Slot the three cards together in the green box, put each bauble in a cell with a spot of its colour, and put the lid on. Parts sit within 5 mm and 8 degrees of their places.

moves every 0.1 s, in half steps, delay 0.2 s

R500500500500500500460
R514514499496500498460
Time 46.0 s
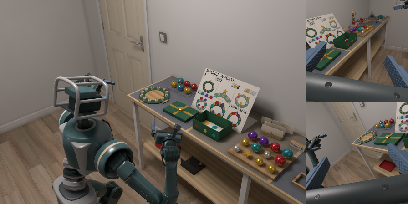C532 R504697514492507599597525506110e501768452 L424705620594507466465531411110e351772626

R534534494487498495460
R557556490479496492460
R573570486473496491460
R581578485471496489460
R583582485469498489460e489480457
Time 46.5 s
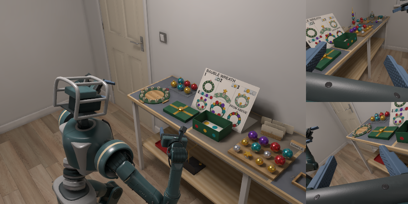C532 R515708512490520597598522505073e500769451 L424705620594507466466531411110e351772626

R583582483469498489462e490470447
R585582483469496489500e492458443
R585580483471496489500e502456458
R585580483469498489500
R584580481468498487500
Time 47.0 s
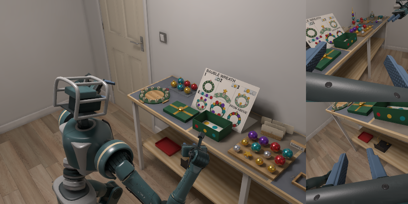C532 R537730508490547588599514504028e498760439 L424705620594507466466531411110e351772626

R584578481470498487500
R585580483471498489500
R585580483471496489500
R581584483473496489500
R571590487475498489500
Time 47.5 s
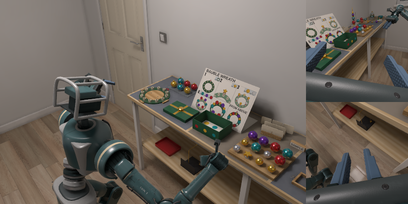C532 R559752503492570571600506505026e503750438 L424705620594507466466531411110e351772626

R555596490481500490500e513514527
R538600494487500493500
R522590498492500497500
R510568501
R504540502
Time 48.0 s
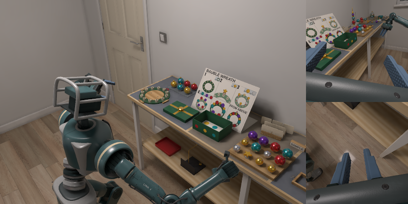C532 R572777499496581559600501507026e506752443 L424705620594507466466531411110e351772626

R500518502
hold
hold
R500498500
hold
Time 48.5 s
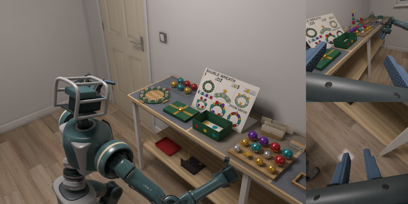C532 R572782500496581558600500506026e505754444 L424705620594507466466531411110e351772626

hold
R500492500e500494502 L500492500e500492500
R500480500e500482502 L500480500e500480500
R500466500e500468500 L500468500e500468498
R500456500e500460500 L500458500e500458502
R500448500e502454500 L500448500e499448508
R500452500e500456500 L500450500e499452506
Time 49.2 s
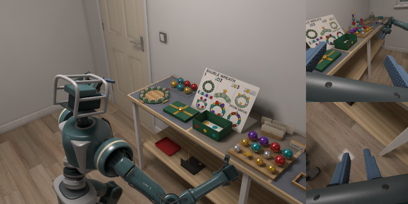C532 R572777500496581558600500506026e505748444 L424700620594507466466531411110e351765627

R500456500e500458500 L500458500e500456500
R500460500e500458500 L500460500e500460498
R500458500e500458500 L500458500e500458498
R500456500e500456500 L500454500e500456500
R500456500e500456500 L500456500e500456500
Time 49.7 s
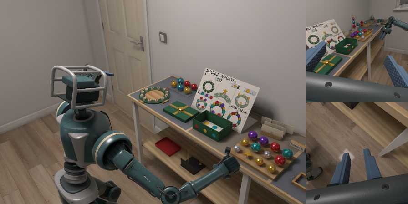C532 R572764500496581558600500506026e506736444 L424687621594507466466531411110e351753627

R500458500e500456500 L500458500e500458500
R500460500e500458500 L500460500e500460498
R500458500e500458500 L500460500e500460498
R500458500e500458500 L500458500e500458500
R500458500e500458500 L500458500e500458500
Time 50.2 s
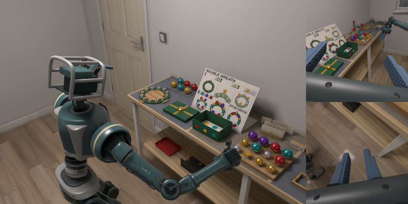C532 R572753500496581558600500506026e506725444 L424676621594507466466531411110e351742627

R500460500e500458500 L500460500e502460498
R500468500e498462500 L500468500e503468492
R500480500e498472500 L500478500e501478492
hold
hold
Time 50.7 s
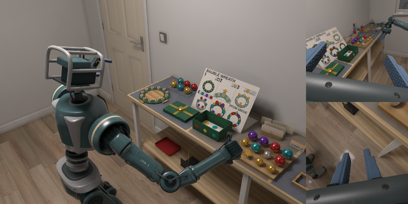C532 R572743500496581558600500506026e505715444 L424666621594507466465531411110e351732626

hold
hold
hold
hold
B500499501
B501496503
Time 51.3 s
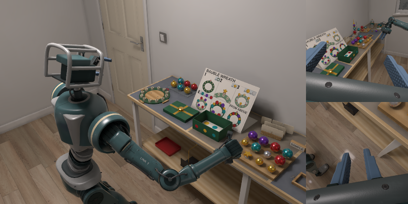C532 R572742500496581558600500506026e505715444 L424665621594507466466531411110e351732626

B501493505
B501491507
B502489509
R500498500 B503487511
B503484512
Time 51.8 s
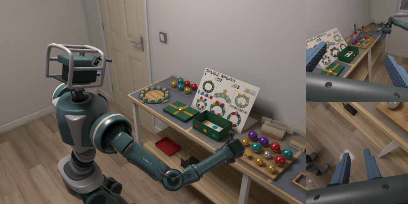C532 R575742501495581558600500508026e510715443 L424665618594507468467531411110e352732623

B503482514
B503479516
B504477518
B505475520
B505474521
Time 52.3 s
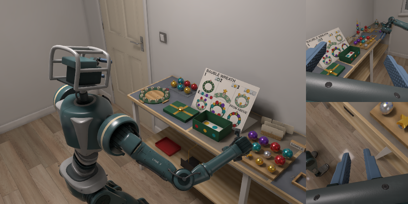C532 R584742504492581558599500514026e521715443 L427665613596507473472531409110e354732613

B505472523
B506470524
B506468525
B506466526
B506465528
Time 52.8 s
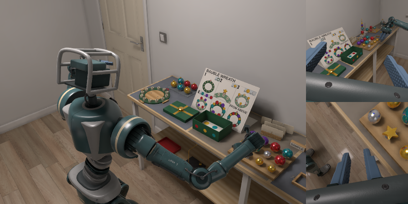C532 R597742510487581557598500522026e540715444 L431665605598507481480531407110e358732599

B507464529
B507463529
B508462530
B508461531
B508460532
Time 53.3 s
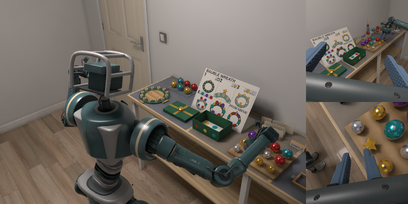C532 R612742518481581555595500532026e562715447 L437665596599507492490531406110e365732582

B507460532
B508460532
B508459532
B508459532
B508459533
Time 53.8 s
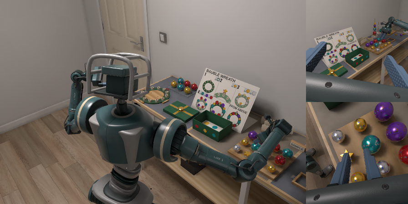C532 R628742530475581552590500543026e587715453 L445665586600507504502531405110e375732564

B508459533
B508460532
B507460531
B507461531
B507462531
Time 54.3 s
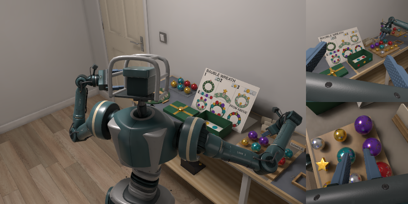C532 R642742544468581549584500554026e611715462 L454665577599507516513531406110e387732547

B508463530
B507463528
B507465527
B506466527
B506468526
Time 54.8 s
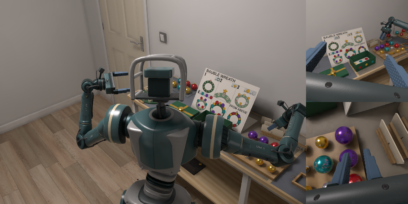C532 R654742557463581545578500563026e631715473 L463665570596507526523531408110e400732533

B506469524
B505471523
B505473522
B505475520
B504477518
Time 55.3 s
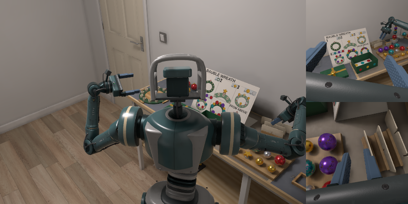C532 R662742569459581542572500569026e647715483 L471665565593507535531531410110e411732522

B503479516
B503481515
B503484513
B503486511
B502488509
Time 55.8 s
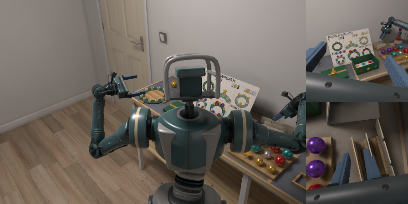C532 R667742578457581539568500574026e657715491 L476665562591507540536531412110e419732516

B502490508
B501493506
B501496503
hold
hold
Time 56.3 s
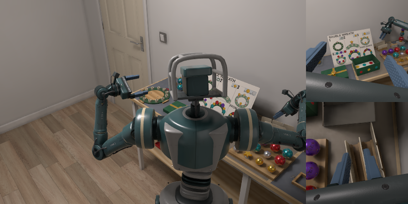C532 R669742582456581538566500575026e661715495 L479665561590507543539531413110e423732513

hold
R509510507493500493500
R518522514488500485500
R525532524482500478500
R529538527479500472500
R531538527479500472500
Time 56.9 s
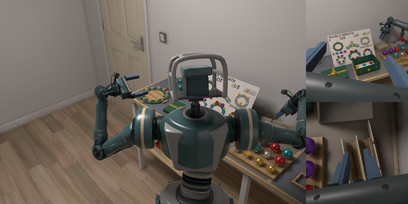C532 R671745583462586533566500575026e660713501 L478665561590507543539531413110e423732514

R529536523481500476500
R520538514486500483500
R509542507493500491500
R502544502
R500538500
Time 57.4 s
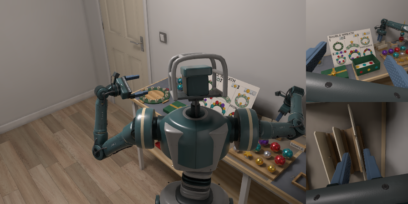C532 R678756589480596518566500575026e657711512 L478665561590507543539531413110e423732514

R500524500
hold
hold
R500498500500500500495
hold
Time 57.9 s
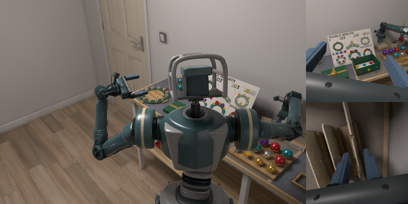C532 R678762589480597517566500575026e656713512 L478665561590507543539531413110e423732514

hold
R500500500500500500495
hold
R500500502500500500495
hold
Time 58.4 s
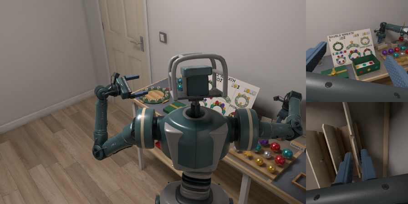C532 R678762589480597517566500575016e656713512 L478665561590507543539531413110e423732514

R500500500500500500497
hold
R500500500500500500497
hold
hold
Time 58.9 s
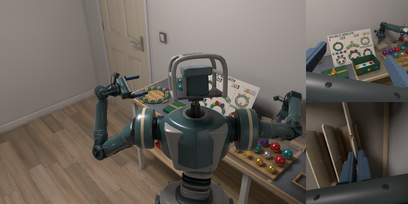C532 R678762589480597517566500575002e656713512 L478665561590507543539531413110e423732514

hold
hold
R500474500500500500505
R500444500
R500418498
R495406494
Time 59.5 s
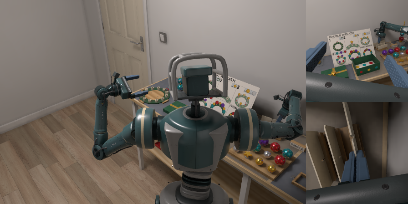C532 R678757589480597517566500575002e657711512 L479665561590507543539531413110e423732514

R478410478e516484480
R458426460e520498460
R440452446500502500500e529496433
R427476435e533488414
R418490428498504502500e531480410
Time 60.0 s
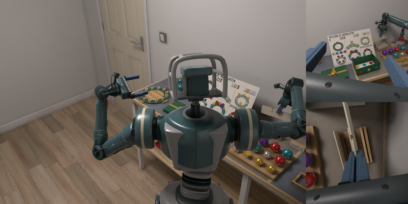C532 R670736582482597518566499575002e662707504 L478665561590507543539531413110e423732514

R418492426e525472415
R418490428498504502500
R416490432
R411492439500502502500e512456444
R406492448500504502500e504484465
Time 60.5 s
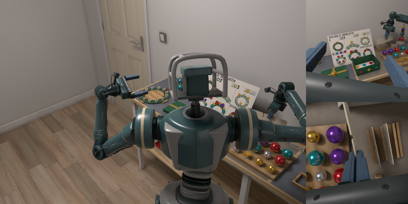C532 R649733564482597518569499573002e668698482 L479665561590507542539531413110e423732513

R402490462e501494494
R401490478498504502500e499502524
R407492500498504502500
R414494519500504502500
R417496535500504502500
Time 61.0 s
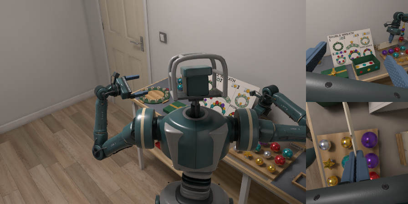C532 R624730556482597518571500570002e668699483 L478665561590507543539531413110e423732514

R417496551e461546607
R418496565500504500500e459516609
R423496574e459498603
R428498578502502500500e454496595
R430500580502502502500e449492588
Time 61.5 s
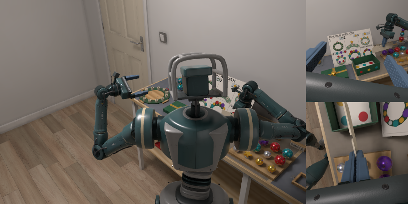C532 R602730571483597518573500568002e658709511 L478665561590507543539531413110e423732514

R432500582502504502500e444488582
R432498582e440490577
R437512575502504500500
R448536564
R466552544500502502500
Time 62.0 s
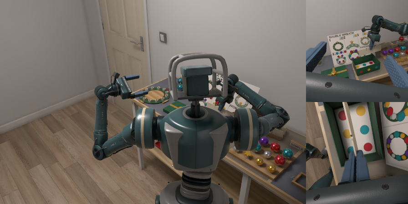C532 R584730592483597519575500566002e643707533 L478665561590507543539531413110e423732514

R484554520
R498540504
R502518500
hold
R500500500
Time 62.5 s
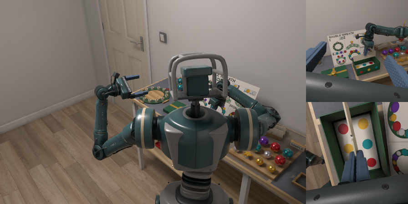C532 R580741597483597519576500566002e638711535 L479665561590507543539531413110e423732514

hold
R500502496
R497504492500498500500
R495510492500496500500
R497516494
R500520498
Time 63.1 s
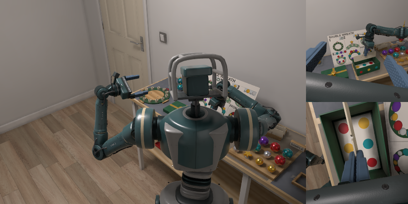C532 R579742596483597519575500567002e638712535 L478665561590507543539531413110e423732514

R500520500
R500524500
R500530500
R500538500
R500544500
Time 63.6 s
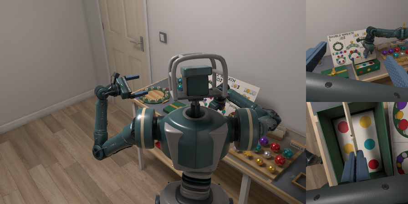C532 R579748596483597519574500567002e639714533 L478665561590507543539531413110e423732514

R500546500
R500548500
R500542500
R500530500
R500520500
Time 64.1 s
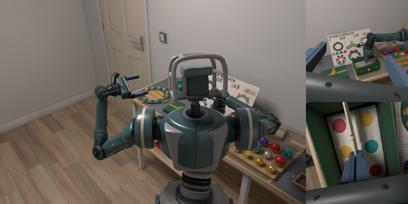C532 R579760596483597519574500567002e638719530 L478665561590507543539531413110e423732514

R500518500
R500514500
hold
hold
hold
R500504500500500500508
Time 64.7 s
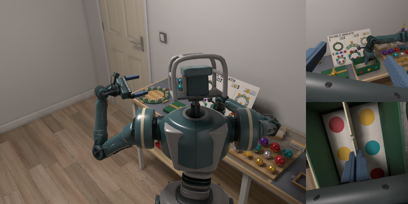C532 R579763596483597519574500567002e638720530 L478665561590507543539531413110e423732514

R500502500
hold
R500500500500500500510
R500500500500500500506
hold
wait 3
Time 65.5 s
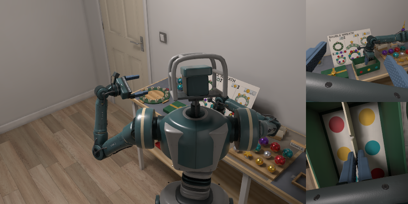C532 R579763596483597519574500567006e638720530 L478665561590507543539531413110e423732514

R500500500500500500507
hold
hold
hold
hold
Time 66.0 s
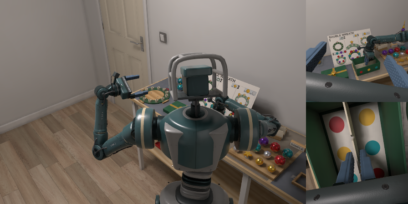C532 R579763596483597519574500567013e638720530 L478665561590507543539531413110e423732514

hold
hold
hold
hold
R500500500500500500497
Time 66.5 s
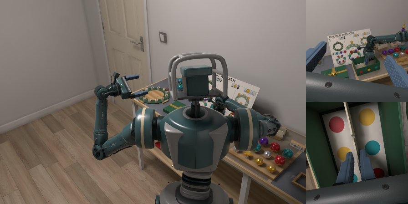C532 R579763596483597519574500567013e638720530 L478665561590507543539531413110e423732514

hold
R500500500500500500496
hold
R500500500500500500497
hold
